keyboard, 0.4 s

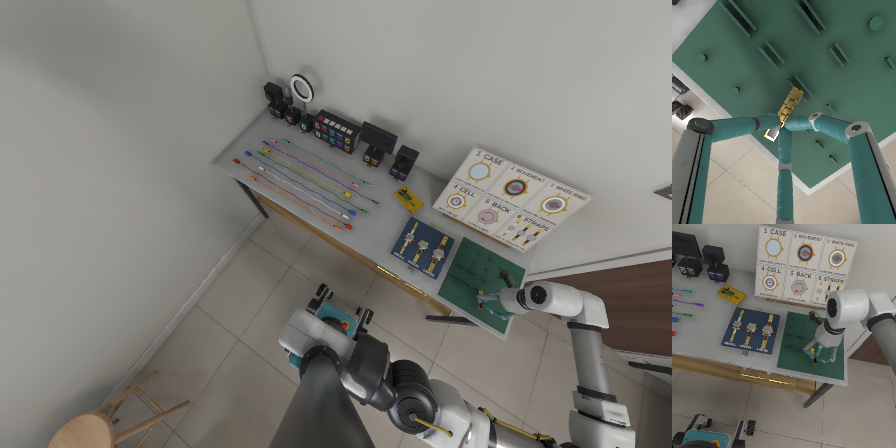R 555 902 33, 0 100 0, 97 0 -25, 4, tips 0 -11 199, 5 5 198, -5 5 197. Base. Camera 951, -1 93 36, 100 1 0

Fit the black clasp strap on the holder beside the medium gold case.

> a27 r8 w46 k1 e3 l1 x4
